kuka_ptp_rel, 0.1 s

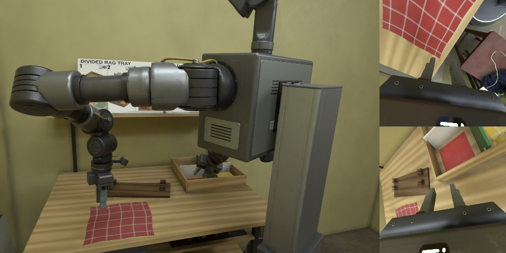R joints 20 27 -62 126 -49 -102 154, 393 -144 129, 65 -9 -75, -53 -76 -36, 36. L joints 87 50 -119 118 -64 -18 53, 412 346 153, 4 4 -100, -98 20 -3, 36. Torso joints 869. Base. Camera -350 705 614, 68 -70 -22, -71 -70 4

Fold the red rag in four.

R: PTP_REL {A1 0.90, A2 -1.21, A3 -1.36, A4 -0.69, A5 -1.48, A6 0.85, A7 -1.50}
L: PTP_REL {A1 -0.29, A2 -0.23, A3 -0.17, A4 -0.32, A5 0.10, A6 -0.57, A7 -1.20}
